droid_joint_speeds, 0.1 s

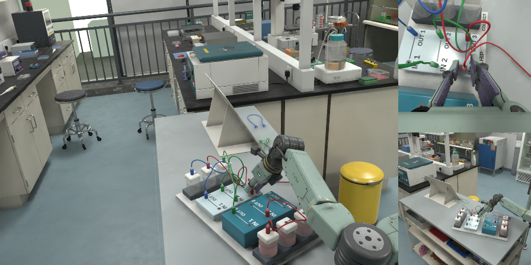R joints -22 89 78 113 105 70 -33, 675 -376 69, 30 -52 -80, -86 -51 0, 24. Torso joints 618. Base. Camera 939 645 750, -9 -91 -41, -99 13 -8

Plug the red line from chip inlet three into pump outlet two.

[-0.04, 0.03, -0.05, 0.03, -0.06, 0.03, 0.00, 0.80, 0.000, 0.000, 0.000, 0.00]
